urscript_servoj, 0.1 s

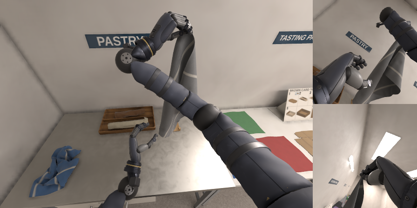R joints 76 -1 -54 79 -74 -110 38, 599 -149 1575, 35 -91 -21, 7 -19 98, 0, tips 13 48 122, 23 51 126, 4 49 125, -13 47 122, -27 49 109. L joints -4 15 -42 112 69 30 0, 467 -15 1218, 62 -78 9, -64 -58 -50, 45, tips 15 -17 124, 21 -76 125, 4 -77 125, -13 -77 121, -27 -79 109. Torso joints 929. Base. Head -6 40. Camera 135 -7 1650, 76 -8 -64, -10 -100 0
servoj([1.3216, -0.0233, -0.9382, 1.3741, -1.2838, -1.9272, 0.6688]) # right
rq_move(255) # right
set_thumb([0.013, 0.048, 0.122]) # right
set_index([0.023, 0.051, 0.126]) # right
set_middle([0.004, 0.049, 0.125]) # right
set_ring([-0.013, 0.047, 0.122]) # right
set_little([-0.027, 0.049, 0.109]) # right
servoj([-0.0677, 0.2551, -0.7354, 1.9526, 1.2006, 0.5177, -0.0013]) # left
rq_move(136) # left
set_thumb([0.015, -0.017, 0.124]) # left
set_index([0.021, -0.076, 0.125]) # left
set_middle([0.004, -0.077, 0.125]) # left
set_ring([-0.013, -0.077, 0.121]) # left
set_little([-0.027, -0.079, 0.109]) # left
set_torso([0.929])
set_base([0.000, 0.000, 0.0000])
set_head([-0.0977, 0.6989])

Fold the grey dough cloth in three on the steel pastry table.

servoj([1.3356, -0.0256, -0.9324, 1.3757, -1.2850, -1.9224, 0.6593]) # right
set_thumb([0.018, 0.072, 0.110]) # right
set_index([0.019, 0.032, 0.118]) # right
set_middle([0.005, 0.042, 0.121]) # right
set_ring([-0.013, 0.048, 0.122]) # right
servoj([-0.0212, 0.2615, -0.7971, 1.8958, 1.0691, 0.6320, 0.0406]) # left
set_index([0.021, -0.077, 0.125]) # left
set_middle([0.004, -0.076, 0.125]) # left
set_base([0.000, 0.000, -0.0002])
